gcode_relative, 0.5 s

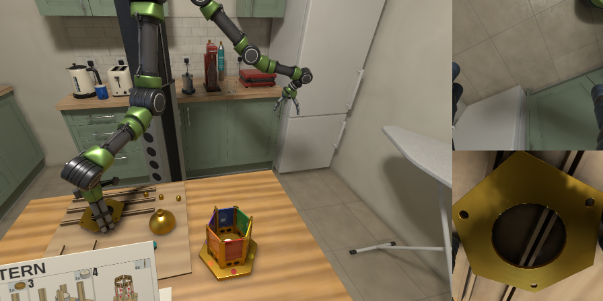R 33 -612 886, 0 0 -100, 84 -55 0, 126, tips 0 -79 143, 12 79 144, -12 79 144. L 568 399 953, 0 0 -100, -100 0 0, 126, tips 0 75 145, 12 -74 147, -12 -74 147. Base. Camera 601 -964 1484, -26 80 -54, 95 31 1

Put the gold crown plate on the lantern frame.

T1 G91 G1 X0.6 Y0.5 Z-0.4 A0.0 B0.0 C0.0 S111.5
T1 M100 (thumb) 0.0 21.8 7.2
T1 M100 (index) 0.0 -19.7 5.9
T1 M100 (middle) 0.0 -18.1 6.0
